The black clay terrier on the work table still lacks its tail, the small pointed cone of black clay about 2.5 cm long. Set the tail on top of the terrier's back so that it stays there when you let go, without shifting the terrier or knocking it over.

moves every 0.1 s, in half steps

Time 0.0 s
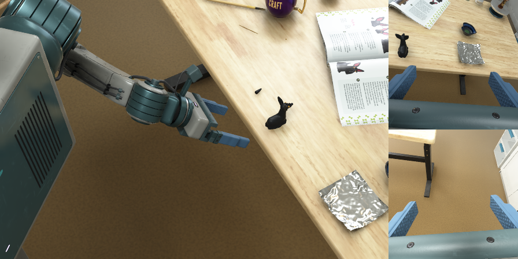C555 R508800274574561529551478417110e381784280 L503784445579560514535475410110e391762495

R497498500 L497498500500500500491
L500508503500500503500
L503524506501502507479
L506554513503504516500
L510586523506506527487
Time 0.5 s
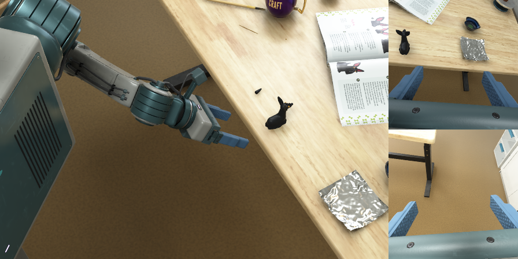C555 R508800274574561529551478417110e381784280 L503790446575564513535478409079e392762496

L512610535504506537500
L510620547503506543487
L508622560502506547500
L504616570503504548487
L503604581500500548500
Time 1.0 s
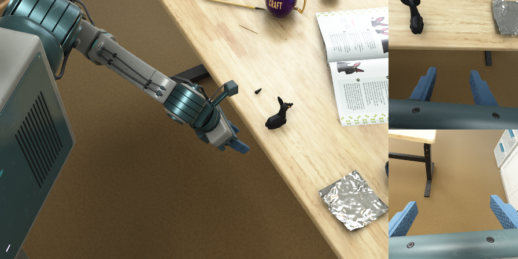C555 R508800274574561529551478417110e381784280 L506817458551585513536493407050e405758504

L501594591500496548487
L503580602498494548500
L506568611495490545487
L511550620491484543500
L516532625491478541500
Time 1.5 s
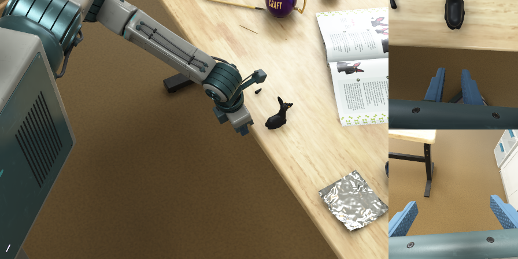C555 R508800274574561529551478417110e381784280 L508833481517598512544503410024e421750513

L525512629487474536500
L533496629486470532500
L540484628483468523500
L546476623481466517500
L546486604481466512500
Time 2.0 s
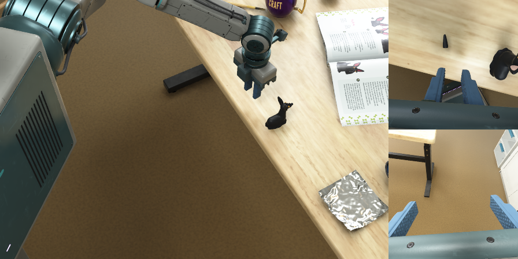C555 R508800275574561529551478417110e381784280 L517833510495600501562504422024e437739519

L540504580483470508500
L526522547487480504500
R499498499 L510528518
L500522500
L497510494500500500500
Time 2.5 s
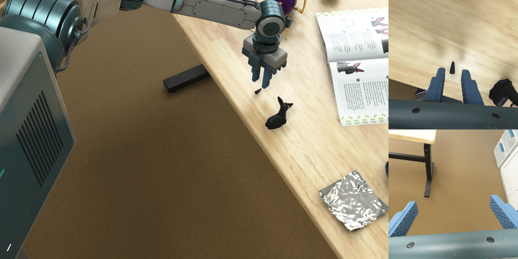C555 R508800275574561529551478417110e381784280 L521837518493599492571500430024e443744515

hold
hold
hold
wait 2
L496496498
L494494497
